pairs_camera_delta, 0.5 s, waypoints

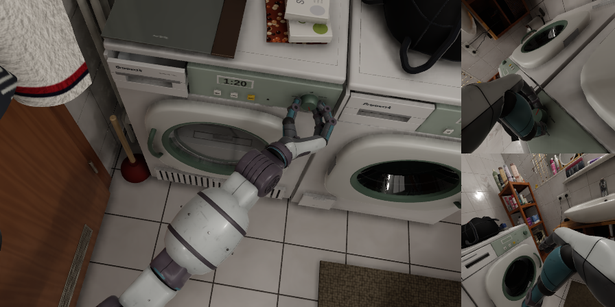R 366 345 793, 0 -54 84, 97 -21 -13, 119, tips 21 -14 152, 30 130 154, 6 130 155. L 198 -116 1024, 16 -90 42, -94 -27 -22, 33, tips 21 -28 153, 30 -81 154, 5 -82 154. Camera 1626, 3 -43 -90

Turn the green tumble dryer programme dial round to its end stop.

R: position x=+1 y=+0 z=+1 rotation rx=+0.0 ry=+0.1 rz=+0.3 thumb thumb_x=+0 thumb_y=+0 thumb_z=+0 index index_x=+0 index_y=+0 index_z=+0 middle middle_x=+0 middle_y=+0 middle_z=+0 | L: position x=-4 y=+0 z=+0 rotation rx=+7.0 ry=-45.0 rz=+20.8 grip=-15 thumb thumb_x=+2 thumb_y=-24 thumb_z=-6 index index_x=+0 index_y=+13 index_z=-3 middle middle_x=+1 middle_y=+7 middle_z=-2
